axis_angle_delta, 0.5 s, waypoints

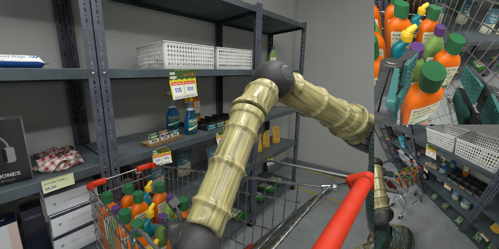R 814 -18 308, 12 -89 -43, -99 -13 1, 57. Base. Camera 813 521 709, -6 -98 -21, -100 7 -4

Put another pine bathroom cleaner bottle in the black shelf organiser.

position: 0.0 0.0 -2.8; rotation: 0.96 -0.26 0.13 0.6
base: 0.0 0.0 0.0
